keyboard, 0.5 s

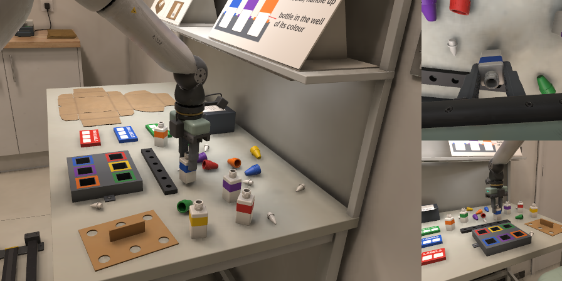R -37 406 815, 0 100 0, 58 0 -82, 31. Base. Camera 465, 2 39 92, 100 -5 0

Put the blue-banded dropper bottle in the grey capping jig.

> a92 r41 w14 e4 x10
